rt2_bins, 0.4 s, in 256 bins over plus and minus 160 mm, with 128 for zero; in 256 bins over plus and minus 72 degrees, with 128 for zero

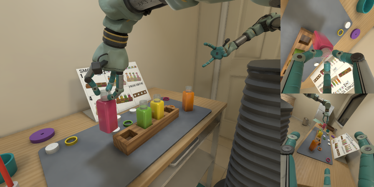R 424 -221 289, 15 99 -8, 99 -15 1, 142, tips 0 -82 147, 71 41 147, -71 41 147. L 515 531 227, 41 3 -91, 40 89 22, 29, tips 0 23 145, 19 -11 145, -19 -11 145. Base. Camera 168 748 346, 65 -70 -31, -74 -67 -5

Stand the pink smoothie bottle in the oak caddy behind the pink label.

0 128 128 128 128 128 128 0 128 128 128 128 128 128 128 128 128 111 96 113 128 129 118 230 128 128 128 128 128 128 128 128 128 128 128 128
